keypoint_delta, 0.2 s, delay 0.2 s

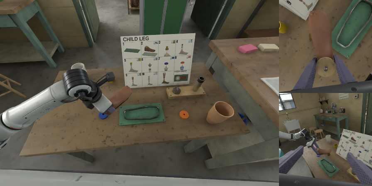R 338 146 176, -86 29 42, 50 30 81, 128. L -148 477 285, 7 95 29, 73 15 -67, 48. Base. Head 2 53. Camera 577, 0 79 61, 100 0 0

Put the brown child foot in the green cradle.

R500500499500500502501500501 L603501522466504452535512473 B500500500 E500500
